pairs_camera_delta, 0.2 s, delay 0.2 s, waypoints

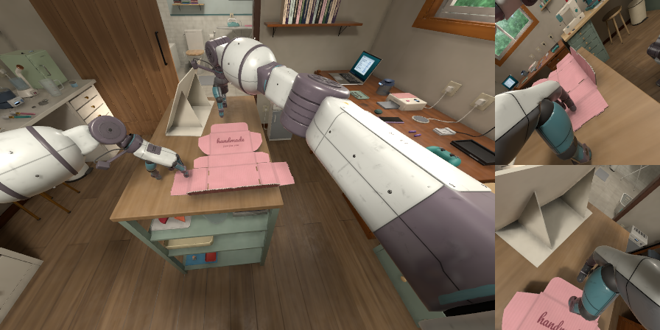R -123 -249 791, 5 93 36, -10 -36 93, 19, tips 22 31 151, 24 85 147, 9 55 79. L -299 41 657, -4 59 81, -99 7 -10, 58, tips 21 -4 153, 21 -110 155, 9 -55 93. Base. Head -6 46. Camera 523, 0 -70 -72

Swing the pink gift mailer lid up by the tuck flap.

R: position x=+0 y=+10 z=+13 rotation rx=+0.3 ry=+0.1 rz=-0.1 grip=+1 thumb thumb_x=+0 thumb_y=+1 thumb_z=-1 index index_x=+0 index_y=+1 index_z=-1 middle middle_x=+0 middle_y=+0 middle_z=+0 | L: position x=+0 y=+10 z=+11 rotation rx=-1.0 ry=-2.1 rz=+1.6 grip=+3 thumb thumb_x=+0 thumb_y=+0 thumb_z=+0 index index_x=+2 index_y=-7 index_z=+0 middle middle_x=+0 middle_y=+0 middle_z=-1 | base forward=+0 left=+0 turn_left=+0.0 | head pan=-0.1 tilt=+0.0
